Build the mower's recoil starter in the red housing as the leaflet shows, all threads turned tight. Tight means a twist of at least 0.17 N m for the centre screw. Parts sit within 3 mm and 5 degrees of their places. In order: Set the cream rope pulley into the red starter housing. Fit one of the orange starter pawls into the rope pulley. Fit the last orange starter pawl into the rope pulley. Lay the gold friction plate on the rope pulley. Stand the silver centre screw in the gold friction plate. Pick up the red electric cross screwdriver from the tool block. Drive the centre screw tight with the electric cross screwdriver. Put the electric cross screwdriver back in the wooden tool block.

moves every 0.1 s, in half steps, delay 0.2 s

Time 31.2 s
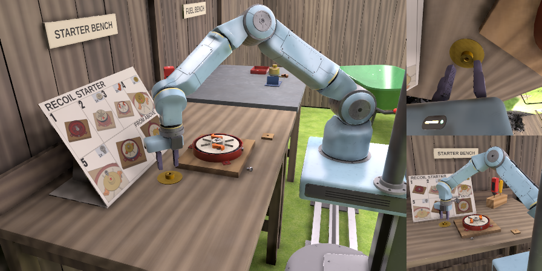C524 R476617463500600500591500540036e537525499

R498514498
R501526496
R501532496
R500528498
R500518500502500500464
R498510500
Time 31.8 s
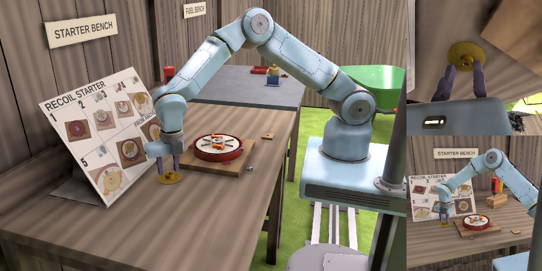C524 R476622462500600500591500541036e535527498

R496504498500500500500
hold
hold
hold
R498492500
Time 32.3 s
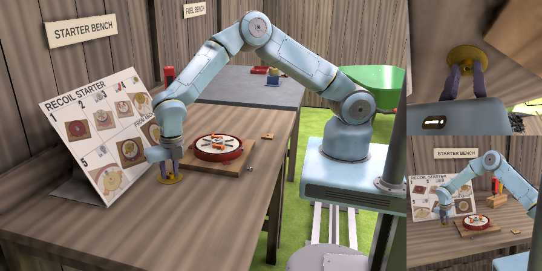C524 R476625462500600501591499541025e534529497

R500482500
R502466500
R505454505
R516448516
R533446528
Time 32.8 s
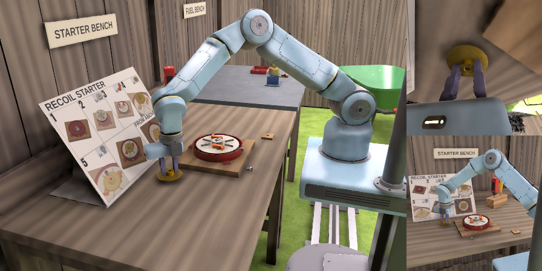C524 R476621462500600501591499540025e536527498

R553456545
R567468559
R578478572
R587480578
R589482578500500500500
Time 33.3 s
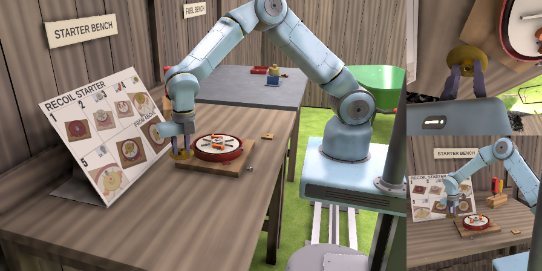C524 R487609471500600501591500541025e547514505

R582486573
R565496559
R547504542
R525510523
R511510509
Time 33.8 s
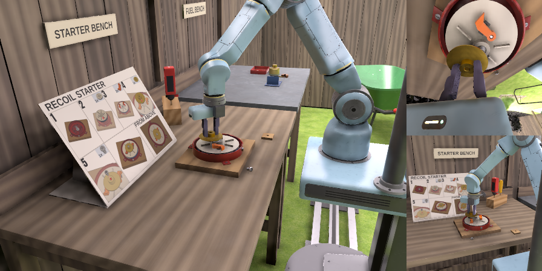C524 R509605490500600500591500541025e566500514

R503506504
hold
hold
hold
hold
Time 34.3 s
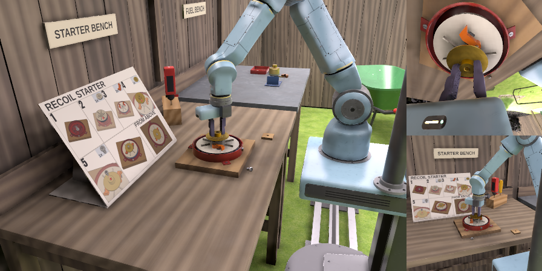C524 R512607494500600500591500540025e568499515

R500504500
R500506500502500500500
R500508500
R500508500
R500510500
R502510500
R500508500
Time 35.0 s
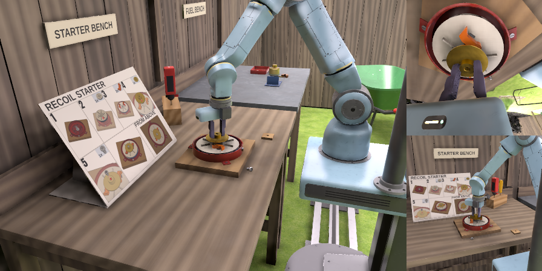C524 R512608494500600501591500540025e567500515

R500506500
R500504500
hold
hold
R500502500500500500510
